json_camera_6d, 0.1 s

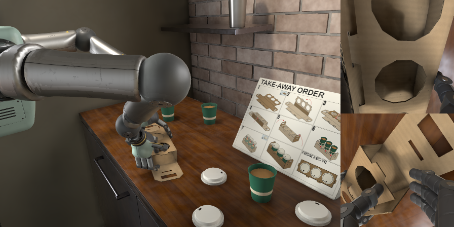R -61 164 1007, 28 55 79, -26 83 -49, 41, tips 0 -31 144, 23 28 147, 0 28 147, -23 28 146. L -63 113 1163, 28 88 39, 93 -34 11, 111, tips 0 66 147, 23 -63 148, 0 -63 148, -23 -64 148. Base. Camera 1452, -8 -93 -36
{"right": {"position": [-0.061, 0.164, 1.007], "rotation": [0.925, 0.065, -0.375, -0.257, 0.832, -0.491], "gripper": 0.041, "thumb": [0.000, -0.031, 0.144], "index": [0.023, 0.028, 0.147], "middle": [0.000, 0.028, 0.147], "ring": [-0.023, 0.028, 0.146]}, "left": {"position": [-0.063, 0.113, 1.163], "rotation": [-0.229, -0.333, 0.915, 0.933, -0.344, 0.108], "gripper": 0.111, "thumb": [0.000, 0.066, 0.147], "index": [0.023, -0.063, 0.148], "middle": [0.000, -0.063, 0.148], "ring": [-0.023, -0.064, 0.148]}, "base": [0.000, 0.000, 0.000]}

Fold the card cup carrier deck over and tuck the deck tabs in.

{"right": {"position": [-0.060, 0.170, 1.009], "rotation": [0.924, 0.063, -0.376, -0.262, 0.823, -0.504], "gripper": 0.038, "thumb": [0.000, -0.027, 0.145], "index": [0.023, 0.028, 0.147], "middle": [0.000, 0.027, 0.147], "ring": [-0.023, 0.028, 0.146]}, "left": {"position": [-0.063, 0.113, 1.163], "rotation": [-0.228, -0.333, 0.915, 0.933, -0.343, 0.108], "gripper": 0.096, "thumb": [0.000, 0.063, 0.147], "index": [0.023, -0.059, 0.148], "middle": [0.000, -0.061, 0.148], "ring": [-0.023, -0.062, 0.148]}, "base": [0.000, 0.000, 0.000]}
